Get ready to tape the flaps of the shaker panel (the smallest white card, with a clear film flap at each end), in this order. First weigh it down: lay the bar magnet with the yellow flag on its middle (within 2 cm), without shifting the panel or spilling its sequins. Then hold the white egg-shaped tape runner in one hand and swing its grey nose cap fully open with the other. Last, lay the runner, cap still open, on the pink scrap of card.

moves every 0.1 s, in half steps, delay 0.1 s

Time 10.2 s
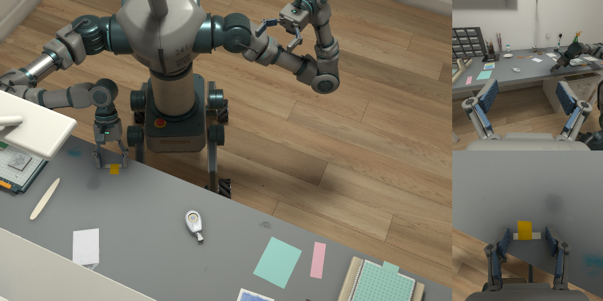C557 R416837459502585448400500496062e337805494 L530778523441507420420506559096e582849555

hold
hold
hold
R500512500503500497500
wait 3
R500514500
R500514500504500498500
hold
hold
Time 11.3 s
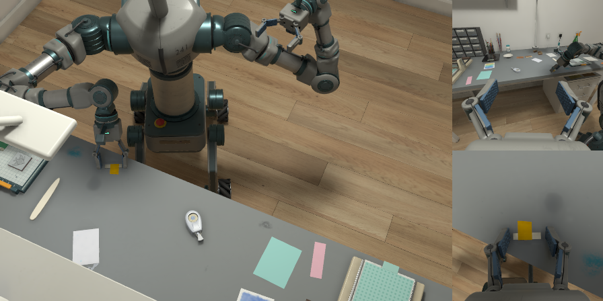C557 R416837459502586449400500496062e337805494 L530778523441507420420506559096e582849555

R500506500
R500500500
R500498500
hold
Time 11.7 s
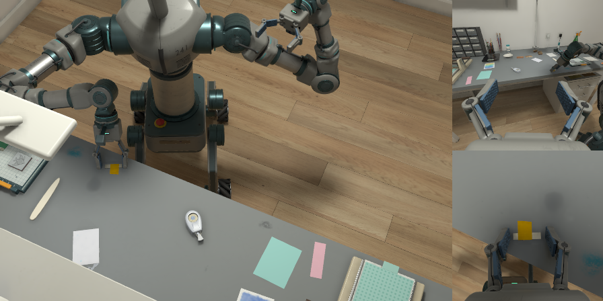C557 R416837458502586450400500496061e337805494 L530778523441508420420506559096e582849555

hold
hold
R499498501499500499460
R499498501499500499460
R499500501500500500460
